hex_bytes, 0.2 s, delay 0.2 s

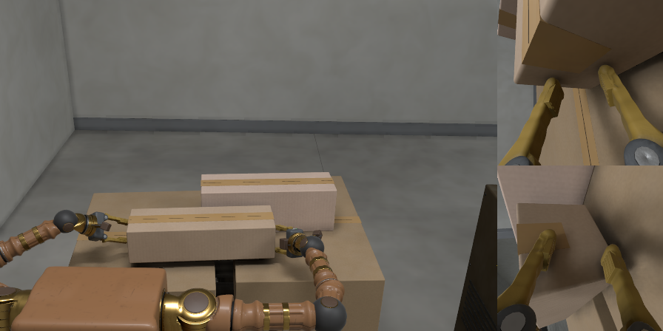R 116 1024 1586, -41 39 83, 3 91 -41, 57. L -397 1020 1615, 75 46 48, 6 67 -74, 45. Camera 1983, 1 43 90, 100 -1 0

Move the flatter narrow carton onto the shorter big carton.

71E8328997F77AE8066D274182C7368047E88018C0
